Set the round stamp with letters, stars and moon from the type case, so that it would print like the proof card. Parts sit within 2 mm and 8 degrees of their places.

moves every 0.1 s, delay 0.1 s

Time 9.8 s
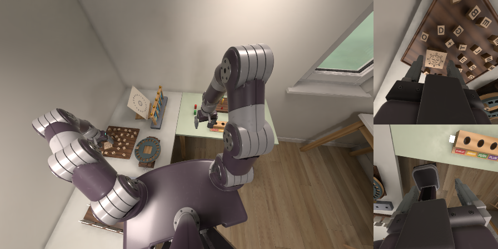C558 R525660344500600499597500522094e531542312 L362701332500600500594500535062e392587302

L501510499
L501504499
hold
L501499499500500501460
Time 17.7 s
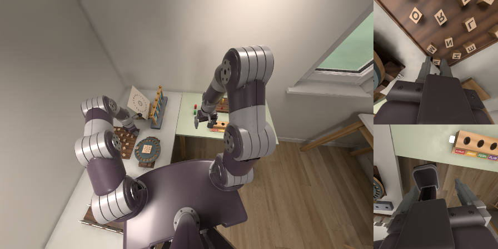C559 R525661344500600499597500522094e531542311 L406706355500600500441500581027e418589320

hold
hold
L500498499
L500492499
L501484499500501500500
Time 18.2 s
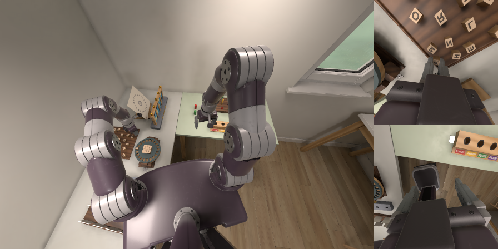C559 R525661344500600499597500522094e531542311 L405706355500600500441500581016e418589320

L502477496500504500500
L502473493500509500500
L504473487500515500500
L506475483500521500500
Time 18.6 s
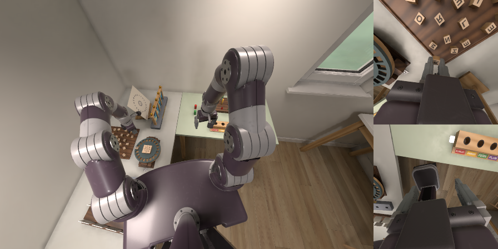C559 R525661344500600499597500522094e531542311 L406697354500600500446500584016e419581317

L507477480499526500500
L507479478499530500500
L507481477499532500500
L508483475499534500500
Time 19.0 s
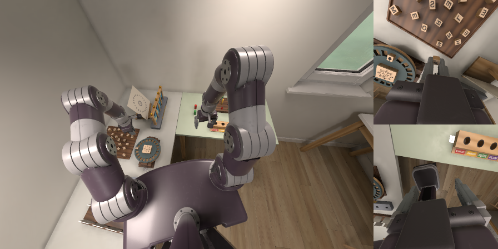C559 R525661344500600499597500522094e531542311 L408689347500600500474500597016e421570312

L509486473499536500500
L509489472499537500500
L509493472499538500500
L510497471499540500500
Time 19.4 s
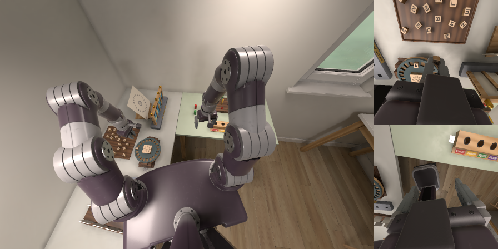C559 R525661344500600499597500522094e531542311 L412682335500600500531500595016e423562306

L510501470499540500500
L509503471500539500500
L509506472500538500500
L509509473499537500500
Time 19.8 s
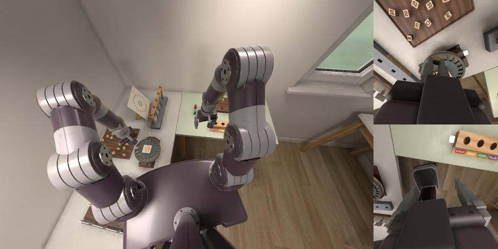C559 R525661344500600499597500522094e530542311 L415682324500600500578500562016e424558302

L508509478499531500500
L506506483500523500500
L503503490500512500500
L501501497500504500500
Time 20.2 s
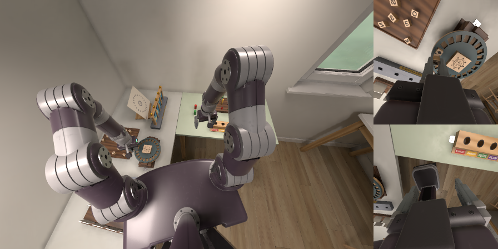C558 R525661344500600499597500522094e531542311 L419685314500600500598500521016e424559301

hold
hold
L501504499
L501509499
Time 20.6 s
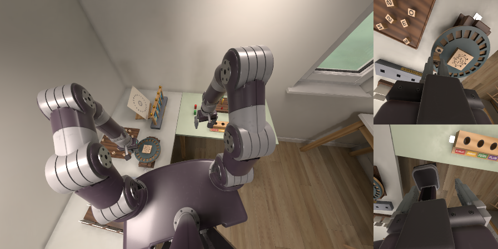C558 R525661344500600499597500522094e531542311 L419686314500600500598500518016e423560301

Re500500499 L501510499e496509511
L501508499e496507510
Re500500499 L500506500e496505509
Re500501498 L500505499e496504509
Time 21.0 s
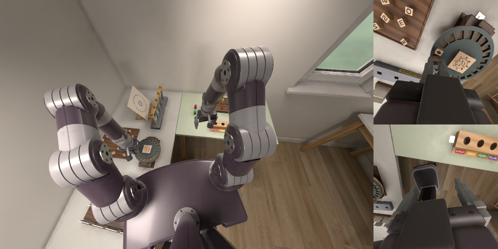C558 R525661344500600499597500522094e531543311 L419690313500600500598500518016e422563305

L500505499
L500505499
Re499498505 Le499504501
hold
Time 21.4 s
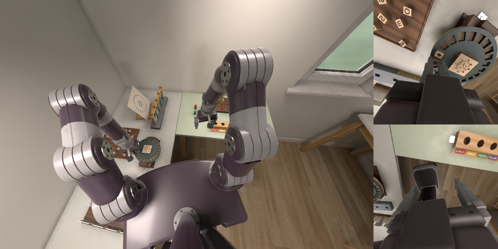C558 R525661344500600499597500522094e531543311 L419693314500600500598500518016e421566307

hold
hold
L500500499500500500510
L500500499500500500507
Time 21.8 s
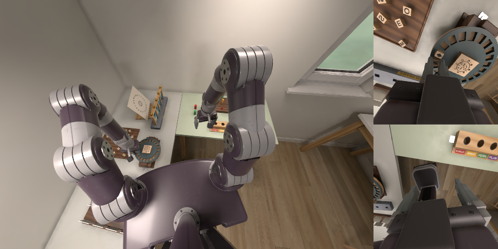C559 R525661344500600499597500522094e530542312 L419693313500600500598500518016e421566307

hold
hold
L501498499
L500491499
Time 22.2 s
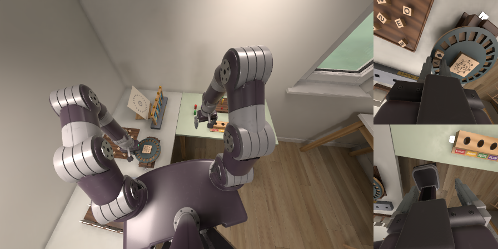C559 R525661344500600499597500522094e530542312 L419693313500600500598500518023e421566307

L497484499500499500500
L483480500500494500500
L467481501500490500504
L454487501500487500500
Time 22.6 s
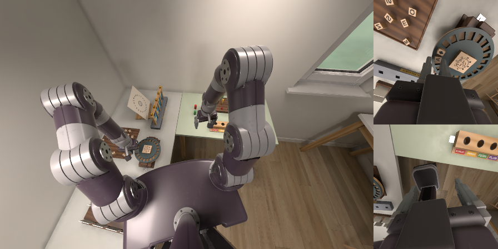C559 R525661344500600499597500522094e530542312 L416688314500600500598500522023e420561304

L446495501500485500500
L446508501500485501500
L449519501500485501500
L455525501500486501500
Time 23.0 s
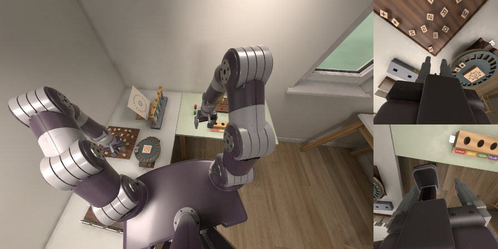C558 R525661344500600499597500522094e531542312 L396686315501600500591499541027e407562298

L460525501500487501500
L470519500500490501500
L480512500500494501500
L490505500501497501500
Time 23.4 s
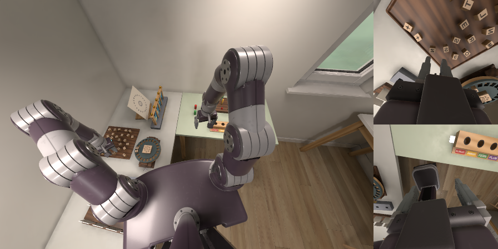C559 R525661344500600499597500522094e531542312 L380695315501600500583499556027e396573297

hold
L501499499500500501500
hold
hold
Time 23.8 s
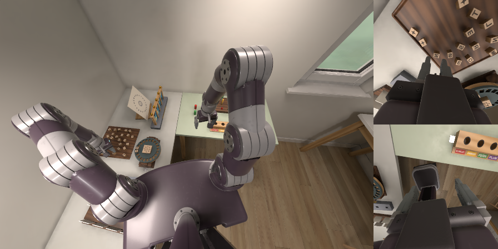C558 R525661344500600499597500522094e531542312 L376697316500600500581500559027e394575297

L501509500
L501517500
L501519499
L500515499
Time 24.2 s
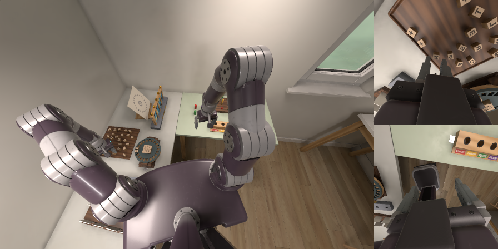C558 R525661344500600499597500522094e531542312 L376701316500600500581500559027e394578298

L501510499
L501505500
hold
hold
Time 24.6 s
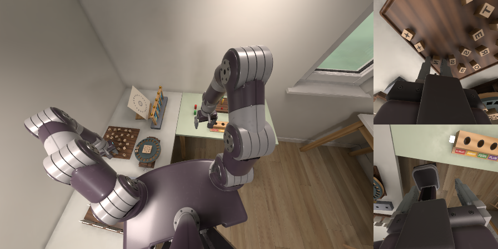C558 R525661344500600499597500522094e531542312 L376706316500600500581500559027e393583299

L500499499500499500473
hold
hold
hold
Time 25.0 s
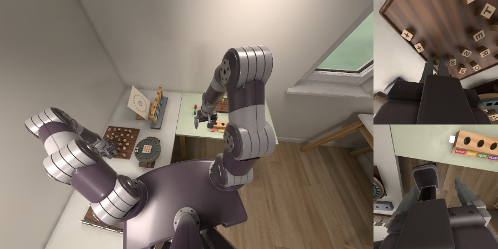C558 R525661344500600499597500522094e531542312 L376707316500600500580500560016e392583299

L501497499
L501491499
L502483499
L508472498500501500500
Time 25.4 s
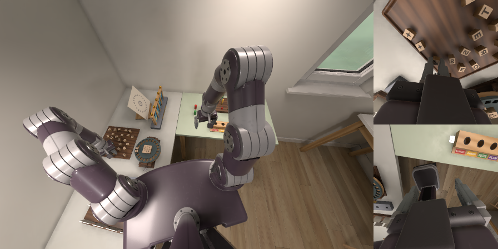C559 R525661344500600499597500522094e531542312 L376704316500600500580500560016e393582299

L515463498500502500500
L526460496500503500500
L536463494500504500500
L544471493500504500500
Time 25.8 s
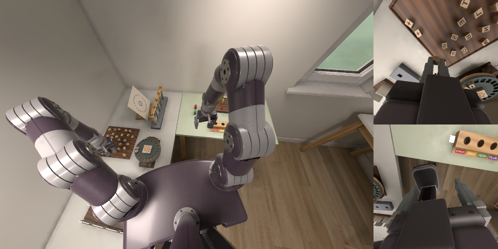C558 R525661344500600499597500522094e531542312 L384690315499600500582500557016e399568297

L548477493499504499500
L551487492499505499500
L552496492500505499500
L549505493500505499500
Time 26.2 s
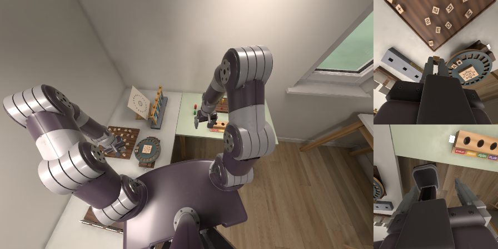C558 R525661344500600499597500522094e530543312 L404682312499600500586501551016e412557296

L544510494500504499500
L533511495500503499500
Re500500499 L521508496e509506514
Re500500498 L510504497500501500500e504503511
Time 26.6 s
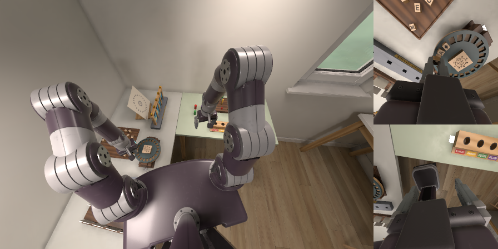C558 R525661344500600499597500522094e530543312 L419685310500600500588500547016e422558300

hold
L501500498
hold
hold
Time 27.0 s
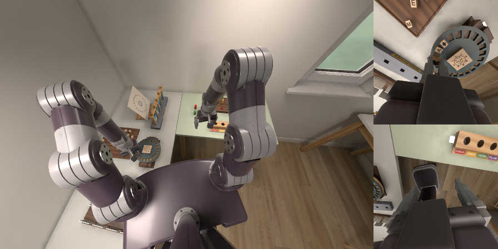C558 R525661344500600499597500522094e531543311 L421686309500600500589500546016e423559303

L500505500
L501511501
L501511500
L500507499
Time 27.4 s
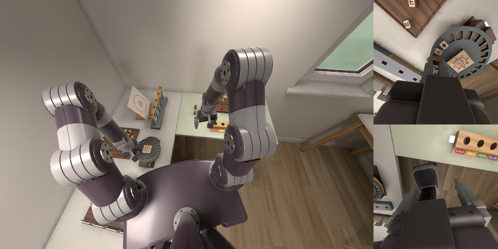C558 R525661344500600499597500522094e530543311 L421689309500600500589500546016e422561305

L500505499
L500504500
L501505499
L501506499
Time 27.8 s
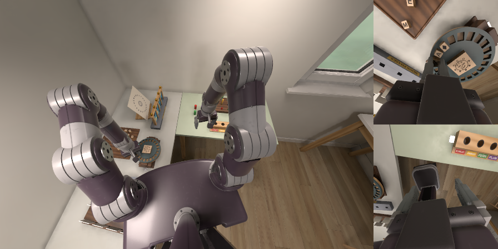C558 R525661344500600499597500522094e531543311 L421692309500600500589500546016e422564306

hold
hold
hold
L500499499500500500510
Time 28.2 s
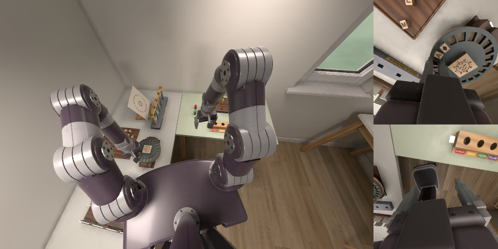C559 R525661344500600499597500522094e531543311 L421693309500600500589500546016e421566307

L500499499500501500508
hold
L500500499500500500500
L500495500
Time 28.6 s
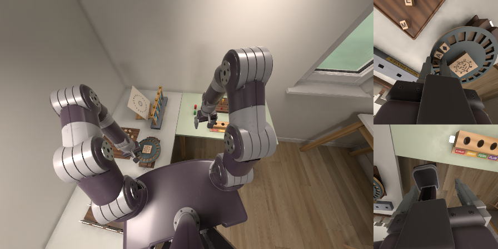C558 R525661344500600499597500522094e530543311 L421693309500600500589500546024e421566307

L500488500
L492482504500504500500
L479480511500509500500
L465483519500514500497
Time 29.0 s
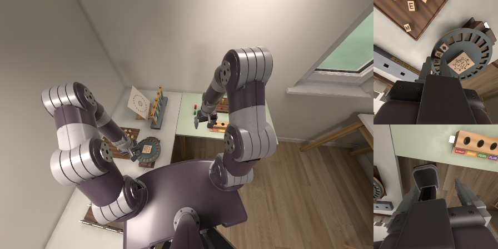C558 R525661344500600499597500522094e530543311 L418688311500600500591500542024e421562305

L456490524500516500500
L452496527500517500500
L451498527500518501500
L452501526500518501500
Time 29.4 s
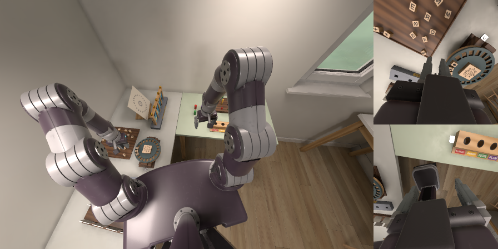C558 R525661344500600499597500522094e531543311 L400685322501600500598499520021e413560302

L453505526500517501500
L454510526500517501500
L455516526501518501500
L457520525501517501500
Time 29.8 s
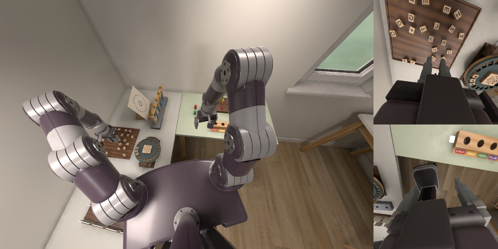C558 R525661344500600499597500522094e531543311 L381688333501600499600499494021e404569304

L461522522501516501500
L468519518501514502500
L478513512501510502500
L488507507500506501500
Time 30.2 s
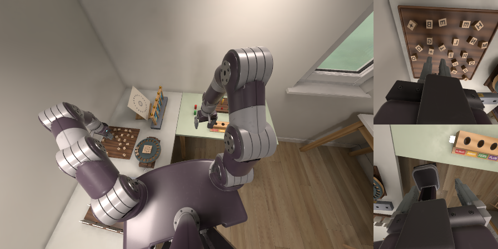C559 R525661344500600499597500522094e531543311 L366696342501600500596499472021e396585306

L496503502
hold
hold
hold
